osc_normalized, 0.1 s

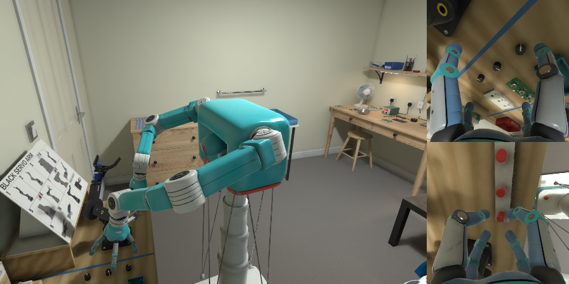R 440 -205 865, 20 -3 -98, -61 78 -15, 39, tips 0 -26 123, 26 0 123, 0 26 123, -26 0 123. L 559 126 893, 24 -3 -97, -97 9 -24, 126, tips 0 73 123, 73 0 123, 0 -73 123, -73 0 123. Base. Camera 504 897 1595, -37 -85 -38, -92 39 0

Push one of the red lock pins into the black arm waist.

[0.001, -0.002, -0.030, 0.000, 0.000, 0.000, 0.52, 0.000, 0.012, 0.000, -0.018, 0.000, 0.000, 0.000, -0.011, 0.000, 0.011, 0.000, 0.000, 0.034, -0.053, -0.053, 0.000, 0.000, 0.000, -1.00, 0.000, 0.000, 0.000, 0.000, 0.000, 0.000, 0.000, 0.000, 0.000, 0.000, 0.000, 0.000, 0.000, 0.000, 0.000]
